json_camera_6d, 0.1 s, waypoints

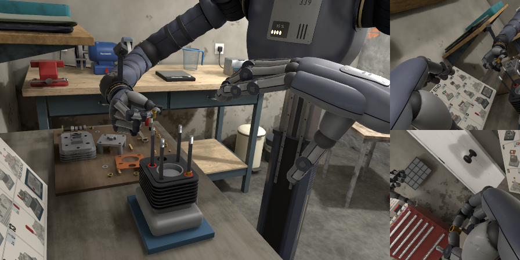R -75 -26 581, 88 33 -35, -45 30 -84, 1, tips 18 35 106, 19 56 107, 6 44 64, -10 42 58, -21 41 52. L 81 2 344, -57 53 63, 55 81 -18, 96, tips 15 12 123, 21 -106 124, 4 -107 125, -13 -107 121, -28 -103 103. Base. Camera 1286, 7 -93 -36
{"right": {"position": [-0.075, -0.026, 0.581], "rotation": [0.172, -0.896, -0.409, -0.448, 0.298, -0.843], "gripper": 0.001, "thumb": [0.018, 0.035, 0.106], "index": [0.019, 0.056, 0.107], "middle": [0.006, 0.044, 0.064], "ring": [-0.010, 0.042, 0.058], "little": [-0.021, 0.041, 0.052]}, "left": {"position": [0.081, 0.002, 0.344], "rotation": [0.611, -0.246, 0.752, 0.554, 0.812, -0.184], "gripper": 0.096, "thumb": [0.015, 0.012, 0.123], "index": [0.021, -0.106, 0.124], "middle": [0.004, -0.107, 0.125], "ring": [-0.013, -0.107, 0.121], "little": [-0.028, -0.103, 0.103]}, "base": [0.000, 0.000, 0.000]}

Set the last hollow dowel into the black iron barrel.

{"right": {"position": [-0.075, -0.012, 0.583], "rotation": [0.150, -0.904, -0.400, -0.464, 0.293, -0.836], "gripper": 0.000, "thumb": [0.019, 0.038, 0.105], "index": [0.019, 0.053, 0.106], "middle": [0.006, 0.044, 0.064], "ring": [-0.010, 0.041, 0.058], "little": [-0.021, 0.041, 0.052]}, "left": {"position": [0.081, 0.001, 0.344], "rotation": [0.610, -0.248, 0.752, 0.557, 0.810, -0.184], "gripper": 0.096, "thumb": [0.016, 0.012, 0.123], "index": [0.021, -0.106, 0.124], "middle": [0.004, -0.106, 0.125], "ring": [-0.013, -0.107, 0.122], "little": [-0.028, -0.105, 0.103]}, "base": [0.000, 0.000, 0.000]}
